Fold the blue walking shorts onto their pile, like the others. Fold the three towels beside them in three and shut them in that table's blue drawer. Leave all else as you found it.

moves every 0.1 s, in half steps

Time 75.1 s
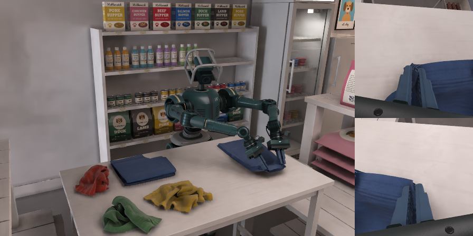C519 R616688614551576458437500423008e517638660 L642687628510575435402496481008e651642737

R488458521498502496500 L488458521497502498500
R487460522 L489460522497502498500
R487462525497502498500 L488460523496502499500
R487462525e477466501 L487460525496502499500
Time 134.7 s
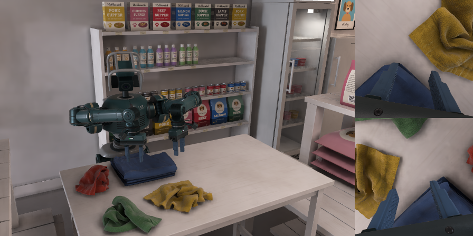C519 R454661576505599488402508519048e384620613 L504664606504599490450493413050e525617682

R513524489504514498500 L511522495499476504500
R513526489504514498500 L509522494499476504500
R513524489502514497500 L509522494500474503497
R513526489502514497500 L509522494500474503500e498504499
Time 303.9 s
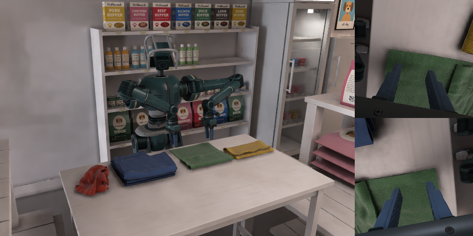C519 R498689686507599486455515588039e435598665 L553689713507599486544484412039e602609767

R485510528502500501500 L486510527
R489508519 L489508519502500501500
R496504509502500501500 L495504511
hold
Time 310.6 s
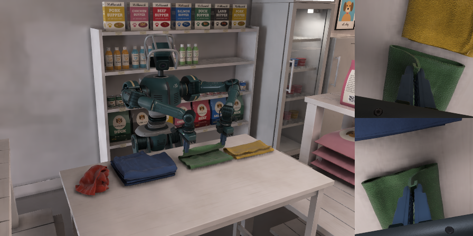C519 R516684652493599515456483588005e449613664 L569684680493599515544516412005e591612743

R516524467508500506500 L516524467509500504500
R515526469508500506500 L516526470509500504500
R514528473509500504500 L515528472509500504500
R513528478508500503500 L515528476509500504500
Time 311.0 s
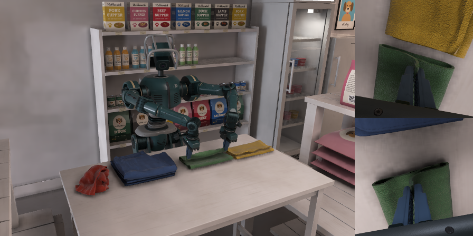C519 R519690646489597522457475587004e458621666 L572690673489597521544524413004e585619734

R510526480505500503500 L511526481508500503500
R506522485505500503500 L507520487505500503500
R505516489 L504514491503500502500
L503508495
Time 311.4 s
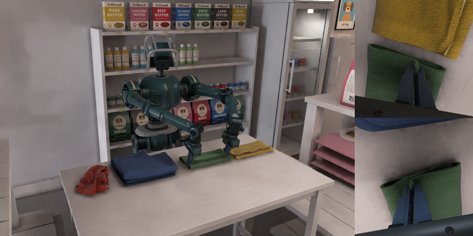C519 R520694643488596526457471586004e466627670 L574694670487596525543529414004e579624729

hold
hold
R500500500502500501500
hold
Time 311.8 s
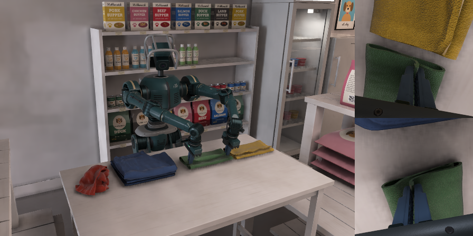C519 R520694643487596526457471586004e467628671 L574694670487596526543529414004e579624728

R500500500
hold
R500500500500500500510 L500500500500500500510
R500500500498500499503 L500500500500500500503
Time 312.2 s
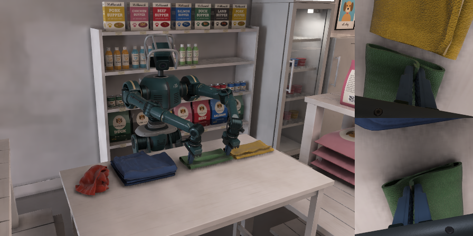C519 R520694643487596526457471585004e467628671 L574694670487596526543529414011e579624729

R500502500498500499513 L500502500498500499507
R500502500496500499500 L500502500497500498500
R500504500494500498521 L501504498495500497516
R500504497493500495500 L501504496492500497500
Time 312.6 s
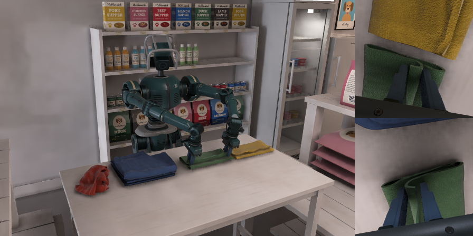C519 R521695643488597523457474586026e465627670 L574695670488596523543526414026e580624729

R502506494492500494506 L503504492491500496506
R510504483486500492500 L511504481486500492500
R515504472481500492500 L516504470483500490500
R520502462478500489500 L520502462478500489500
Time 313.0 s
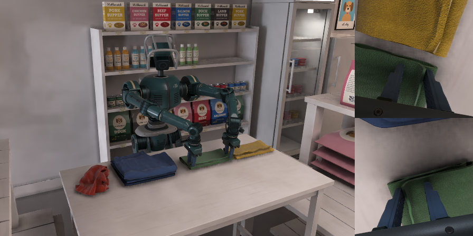C519 R522696639493599514456484588032e462625668 L576696666493599514544516412032e582623731

R522500459479500488504 L522500459478502489504
R521492461479500488500 L521492461478502489500
R517488466480500490500 L517486466479500488500
R511482478484500491500e491472496 L511482478484500491500
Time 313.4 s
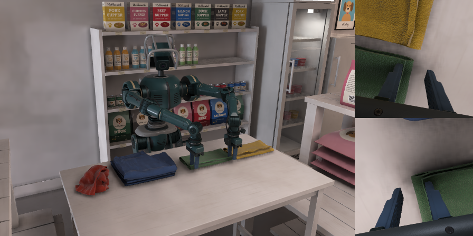C519 R526695631500600499455501589036e462623668 L580694658501600498545498411036e582621731

R503478492490500493503e486470492 L504480491489500495500
R497476498493500495500 L500476497492500497500
R496476499 L499474502495500497503e506474509
R494472498496500499500 L497472500497500498500
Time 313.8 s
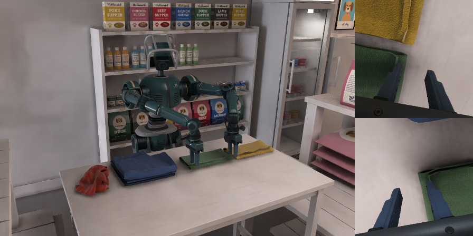C519 R526690630504600493455508589039e458618667 L580690657504600492544491411039e584617734

R493468500494500498500 L497468500496500499500
R490466503 L495466504496500499500
R489464502497500498503 L494464505497500498503
R486460502497500498500 L491460506497500498500
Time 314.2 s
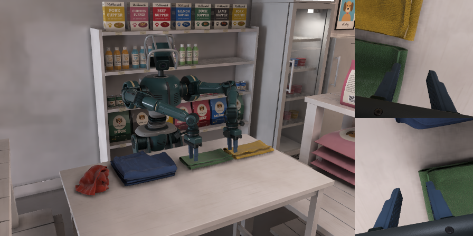C519 R524683630505599489455512589041e454612666 L579683657505599489544488411042e585613736

R482460504497500498500 L491458509497500498500
R480456508497500498500 L490456510497500498500
R479454509497500498500 L488454513496500499500
R479456509497500498500 L488456513496500499500
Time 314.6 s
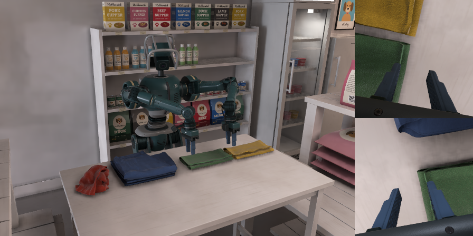C519 R520674631507599487455515588042e447605665 L577674660507599487544485411042e587607740

R480462510497500498500 L488460513497500498500
R484470508 L490470510
R488478506 L491478509498500499500
R495488504
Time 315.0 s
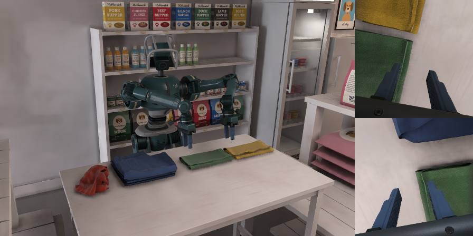C519 R517667633508599485456517588042e442601665 L575667662508598485544483412042e588603743

hold
hold
hold
L500500500
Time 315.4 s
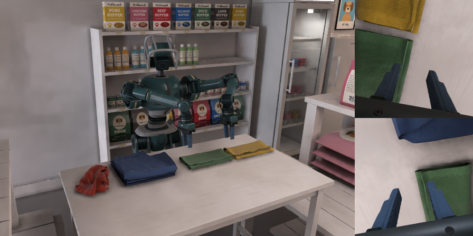C519 R517666633508599485456517588042e442600665 L575666662508598484544482412042e588603743

B495498500
B487493500
B477488500
R496498502498500499500 B468484500
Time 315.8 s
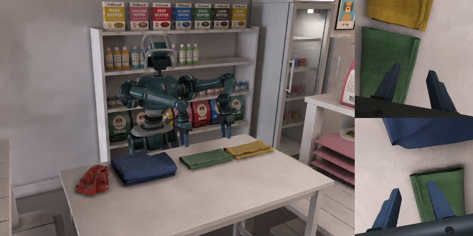C519 R511667637508599485456517588042e437600668 L569667666508598485544483412042e584603746

B459480501
B452476501
B446473501
B442471500
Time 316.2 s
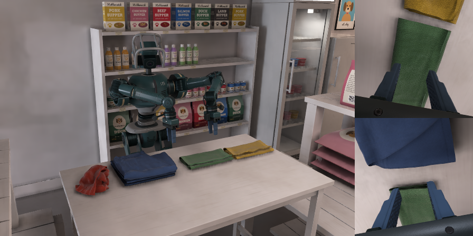C519 R493667652508598485455517588042e420600681 L551666681508598484544483412042e567603760

B439469500
B438468501
B438468501
B440470501
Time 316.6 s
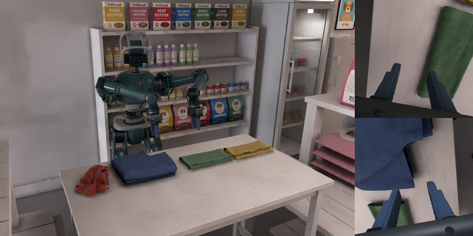C519 R469666669508598485455517588042e397600698 L528666698508598484544482412042e544603777

B442471500
B447474500
B453476500
B460480501
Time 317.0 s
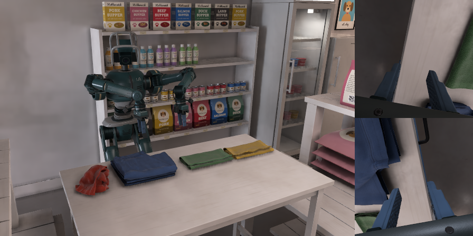C519 R450666684508598484455518588042e377600714 L508666713508598484544482412042e523603792

B468484501
B477489500
B487493500
hold
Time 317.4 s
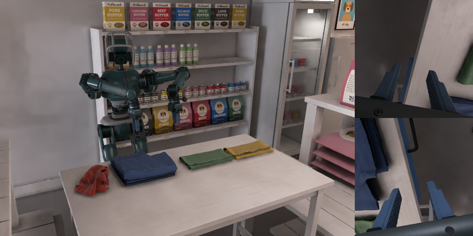C519 R442666690508598484455518588042e367600721 L501666719508598484544482412042e514603800

hold
hold
hold
R499498502
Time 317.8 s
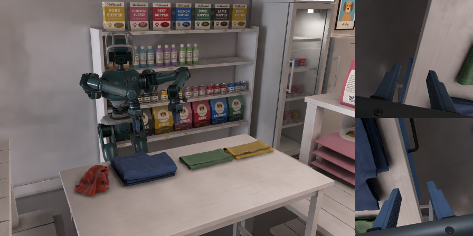C519 R443666689508598485455517588042e368600720 L501666719508598484544482412042e514603799

hold
hold
R492508501498500496486
R482518502496498492500
R468532500493498490500
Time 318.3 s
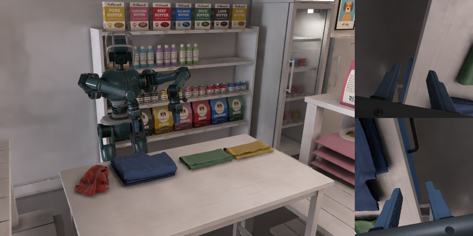C519 R441668689511598483455520587033e364600720 L501666719508598484544482412042e514603800

R461542499490498486500
R455552497487496481500
R453556496486496478500
R455562495486496478500
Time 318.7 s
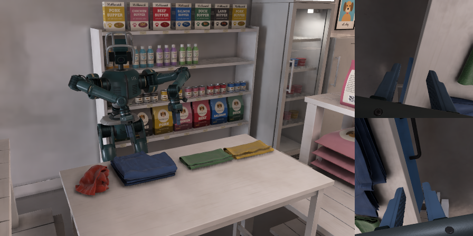C519 R432678689523594474457534584028e350603718 L501666719508598484544482412042e514603800

R459564493486496478500
R463564490485494477500e432550496
R464564489485494477500e432562498
R468566487486494478500
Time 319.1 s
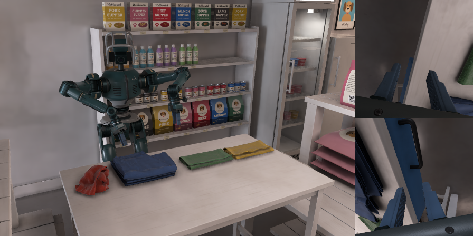C519 R424692687539585465460550577028e335613717 L501666719508598484544482412042e514603800

R472566485485494480500
R480566480483492478500
R482566477483492478500
R486562475487492481500
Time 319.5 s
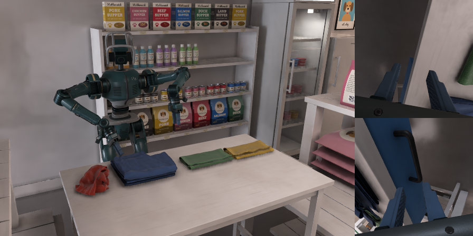C519 R419706683553574459465564569028e326628719 L501666719508598484544482412042e514603800

R490554476487492483500e469582520
R497540480489494487500e476572520
R496530485491496491500e483552517
R499512492
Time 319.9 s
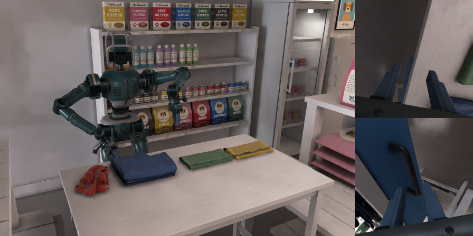C519 R417715679562565456469571563028e321642723 L501666719508598484544482412042e514603800

hold
hold
hold
R509508494
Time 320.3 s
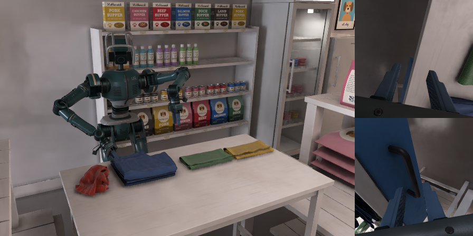C519 R417716678562565456469572562028e321642723 L501666719508598484544482412042e514603800

R518518488e517524500
R526524484e524534500
R526528481e527534500
R524524483e527530500
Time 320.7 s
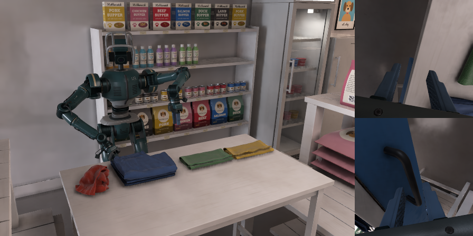C519 R422721675562565456469572562028e326648723 L501667719508598484544482412042e514603800

R519520487e520526502
R510510493
R504504498
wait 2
R501502498
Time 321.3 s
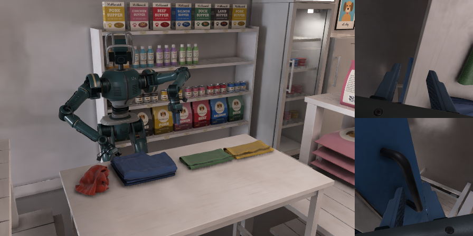C519 R424723673562565456469572562028e329651723 L501666719508598484544482412042e514603800

R504504498
R505506496
R505506496
R505506496
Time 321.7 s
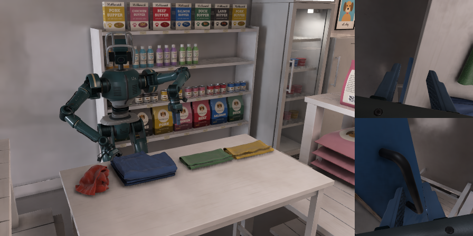C519 R425724672562565456469572562028e330652723 L501666719508598484544482412042e514603800

R504506498
hold
R501500498
hold
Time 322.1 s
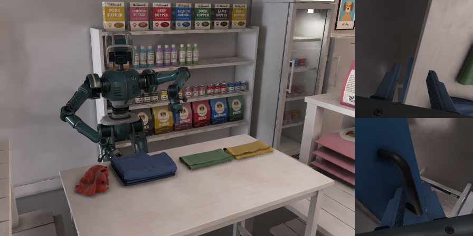C519 R426725672562565456469572562028e331652722 L501666719508598484544482412042e514603800

hold
R500500500500500500472
hold
hold
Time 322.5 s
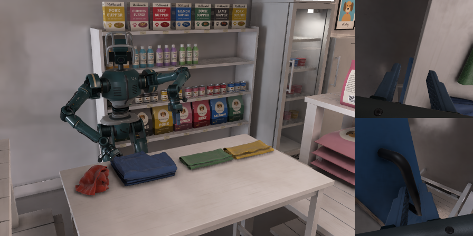C519 R426725672562565456469572562013e331652722 L501666719508598484544482412042e514603800

hold
hold
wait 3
R497500505
R493500510
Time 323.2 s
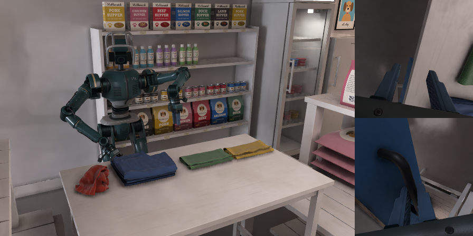C519 R426725672562565456468572562012e331652722 L501667719508598484544483412042e514603800

R489500519
R484500530
R478498541e462520522
R477498545e459526527
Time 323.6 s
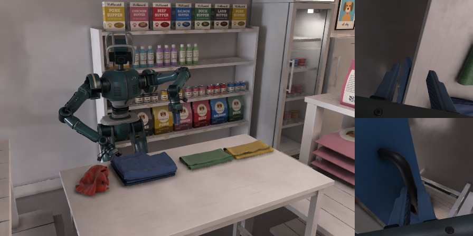C519 R424725676562565455468572562012e327655725 L501667718508598485544483412042e514603800

R477498545501500498500e459524527
R477498545e464516523
R477498545e464514523
R477498545e464516526
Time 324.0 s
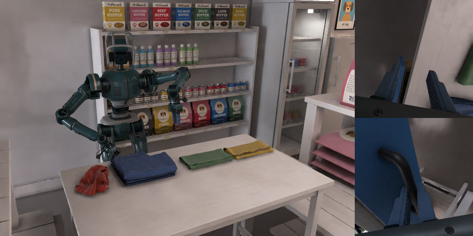C519 R420725683562565455469573561012e321659730 L501667718508598485544483412042e514603800

R477498545e465518529
R477498545e466518530
R476496547e466516530
R478496548e466514530
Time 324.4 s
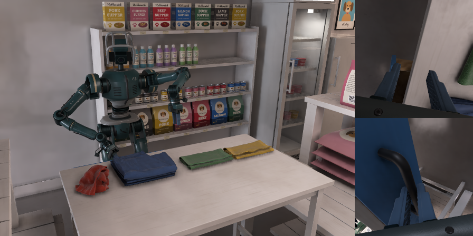C519 R416725691561565455469572562012e315663735 L501667718508598485544483412042e514603800

R479496547e468514531
R479496544e470514532
R480496542e471512531
R482496539e476508527
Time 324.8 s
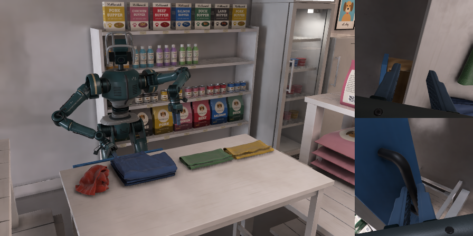C519 R413725697561565455469572562012e310667741 L501667718508598485544483412042e514603800

R487496532e479506522
R489496526e484506518
Re486502512
R494496515
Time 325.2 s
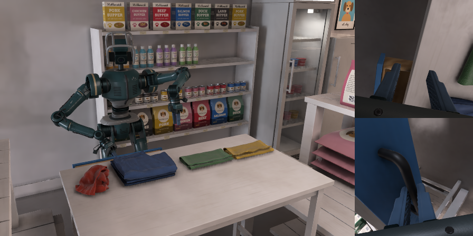C519 R412725700561565455469572562012e308668745 L501667718508598485544483412042e514603800

hold
hold
R493496517
R491496523e486508520
R487496532e482516532
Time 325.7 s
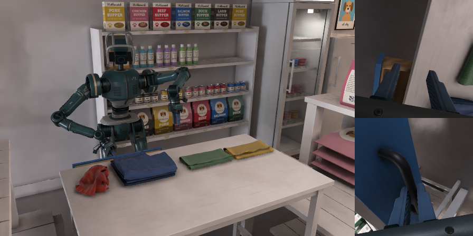C519 R411725701561565455469572562012e308669746 L501667718508598485544483412042e514603800

R485494538e478518541
R481494543e476520547
R480494545e476524554
R481494548e477524560
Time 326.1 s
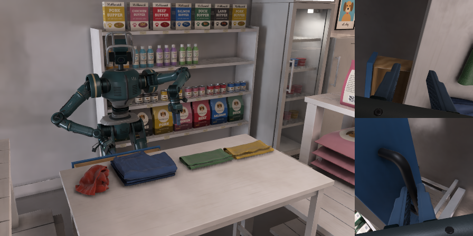C519 R408726707561565455468572562012e304674755 L501667718508598485544483412042e514603800

R481494548e479522561
R481494548e480520562
R481492548e482518563
R481492548500498497500e484514564
